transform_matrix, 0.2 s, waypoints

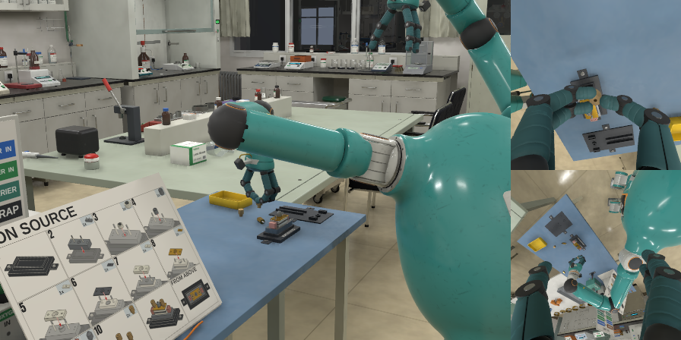R 283 64 507, -3 26 -97, -99 -14 -1, 126, tips 0 -75 146, 12 74 147, -12 74 147. L 382 387 104, 0 1 -100, 92 38 1, 6, tips 0 14 129, 12 -8 130, -12 -11 131. Base. Camera -1019 911 567, 91 -33 -24, -35 -94 -1
right matrix: 0.143 -0.989 -0.028 0.283 -0.956 -0.145 0.257 0.064 -0.258 -0.010 -0.966 0.507; gripper: 0.126; thumb: 0.000 -0.075 0.146; index: 0.012 0.074 0.147; middle: -0.012 0.074 0.147
left matrix: -0.383 0.924 0.001 0.382 0.924 0.383 0.011 0.387 0.010 0.005 -1.000 0.104; gripper: 0.006; thumb: 0.000 0.014 0.129; index: 0.012 -0.008 0.130; middle: -0.012 -0.011 0.131
base: 0.000 0.000 0.000

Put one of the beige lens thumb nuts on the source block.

right matrix: 0.141 -0.990 -0.027 0.283 -0.956 -0.143 0.255 0.064 -0.256 -0.011 -0.967 0.507
left matrix: -0.276 0.961 0.001 0.385 0.961 0.276 0.002 0.348 0.002 0.001 -1.000 0.103; gripper: 0.000; thumb: 0.000 0.011 0.128; index: 0.012 -0.006 0.129; middle: -0.012 -0.005 0.127
base: 0.000 0.000 -0.001
